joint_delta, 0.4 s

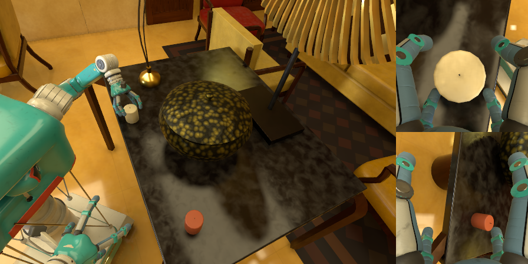R joints 73 35 -25 105 101 -85 58, 427 -19 193, -12 76 -64, 94 28 16, 126, tips 0 -73 123, 72 0 123, 0 72 123, -72 0 123. L joints -33 37 73 140 -74 94 -74, 207 463 61, 58 -35 -74, 7 -88 48, 91, tips 0 52 123, 52 0 124, 0 -52 124, -52 0 124. Torso joints 266. Camera 667 -102 782, -15 61 -78, 94 34 8

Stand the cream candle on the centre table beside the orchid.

L505488476504476493493489t500495500i493500500m500507500r507500500
